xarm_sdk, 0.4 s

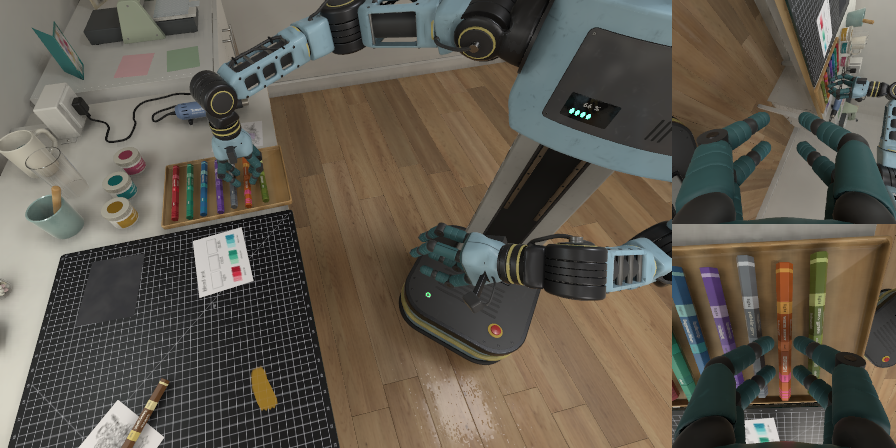R 356 -627 795, 0 0 -100, -70 72 0, 19, tips 19 -18 131, 19 18 131, -19 18 131, -19 -18 131. L 364 -163 855, 0 -82 -57, 0 -57 82, 29, tips 19 23 131, 19 -23 131, -19 -23 131, -19 23 131. Camera 691 -136 1378, -47 -32 -82, -54 84 -2
right.set_servo_cartesian([356.0, -627.4, 794.9, 179.8, -0.2, -135.9])
right.set_gripper_position(145)
right.move_thumb(18.6, -17.6, 131.0)
right.move_index(18.6, 17.6, 130.8)
right.move_middle(-18.6, 17.7, 130.9)
right.move_ring(-18.6, -17.6, 131.2)
left.set_servo_cartesian([364.2, -162.9, 854.8, 125.0, 0.0, -0.2])
left.set_gripper_position(221)
left.move_thumb(18.6, 22.6, 131.3)
left.move_index(18.6, -22.6, 131.1)
left.move_middle(-18.6, -22.6, 131.1)
left.move_ring(-18.6, 22.6, 131.1)

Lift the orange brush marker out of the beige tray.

right.set_servo_cartesian([356.6, -627.2, 786.4, 179.8, 0.0, -136.0])
right.set_gripper_position(147)
right.move_thumb(18.6, -17.7, 131.0)
right.move_index(18.6, 18.3, 131.0)
right.move_middle(-18.6, 18.2, 131.1)
right.move_ring(-18.6, -16.8, 131.2)
left.set_servo_cartesian([364.1, -162.9, 854.8, 125.0, 0.0, -0.2])
left.move_thumb(18.6, 22.8, 131.3)
left.move_index(18.6, -22.5, 131.5)
left.move_middle(-18.6, -22.5, 131.5)
left.move_ring(-18.6, 22.6, 131.0)
